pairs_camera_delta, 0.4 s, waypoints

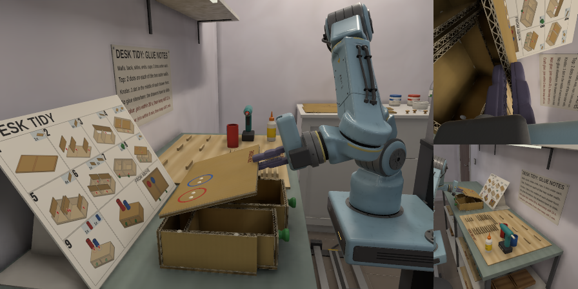R 87 37 610, -93 28 23, -32 -92 -20, 6. Base. Camera 1205, -3 -96 -26

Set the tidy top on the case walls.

position x=-1 y=+8 z=+3 rotation rx=+0.3 ry=-0.3 rz=+0.9 grip=-6 | base forward=+0 left=+0 turn_left=+0.0
